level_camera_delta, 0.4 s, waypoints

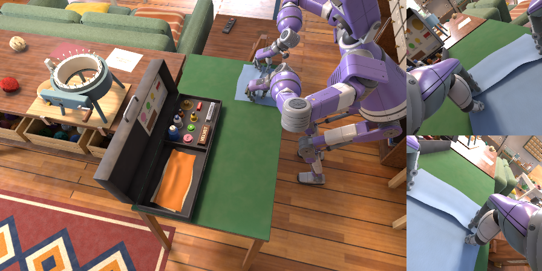R 248 1080 1092, -2 100 -4, -97 -1 26, 21, tips 15 15 125, 21 46 124, 4 58 125, -12 48 122. L 202 1081 919, 0 100 5, 97 1 -26, 28, tips 15 -11 124, 21 -49 125, 4 -59 125, -13 -47 122. Base. Camera 1096, -4 84 54, 100 4 0

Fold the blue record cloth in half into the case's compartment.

R500503501500500500493t500503500i500501501m500492500r500500500 L500503500500500500496t500500500i500502499m500506500r500501500 B500500500
